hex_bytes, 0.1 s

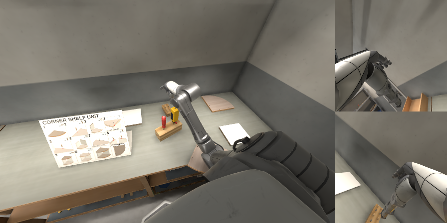R -11 455 594, -27 88 39, -51 -48 71, 71, tips 9 -10 133, 17 108 136, 6 47 84, -11 43 74. L -736 121 145, -64 65 40, 39 73 -56, 104, tips 9 10 133, 25 -112 135, 7 -113 135, -11 -113 131. Base. Head -33 45. Camera 730, 0 71 70, 100 0 0

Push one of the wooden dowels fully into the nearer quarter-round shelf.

7FA80680B80A8037E152380981B8077FE7E680B8008008008018047F2800800800800800800000800800800800800800800800800800800800800800800800800
